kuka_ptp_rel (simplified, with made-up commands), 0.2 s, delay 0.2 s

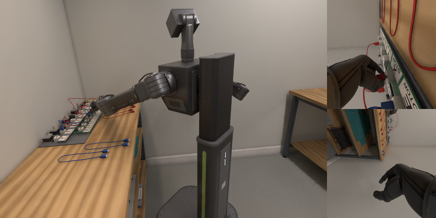R joints -41 42 60 125 70 -57 -64, 361 -528 137, 48 -53 -70, 77 63 4, 13, tips 13 21 104, 13 57 105, 5 37 62, -8 34 55, -18 33 50. L joints 65 20 -77 55 5 -38 21, 768 180 41, 56 53 -64, -78 60 -18, 2, tips 4 -31 101, 13 -54 106, 5 -37 53, -8 -36 47, -18 -35 43. Torso joints 685. Base. Camera -495 798 526, 63 -69 -36, -75 -65 -6

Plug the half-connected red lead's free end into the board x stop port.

R: PTP_REL {A1 0.00, A2 0.01, A3 -0.01, A4 0.04, A5 -0.04, A6 -0.02, A7 0.06}
R: GRIP(13.3)
L: PTP_REL {A1 1.81, A2 -1.59, A3 0.10, A4 -2.17, A5 4.52, A6 -2.70, A7 -3.96}
L: GRIP(12.3)
L: SET_thumb({thumb_x 4.3, thumb_y 3.9, thumb_z 1.3})
L: SET_index({index_x -0.4, index_y -1.5, index_z 0.3})
L: SET_middle({middle_x 0.0, middle_y 0.0, middle_z 3.5})
L: SET_ring({ring_x 0.1, ring_y 2.6, ring_z 4.3})
L: SET_little({little_x 0.8, little_y 1.6, little_z 2.7})
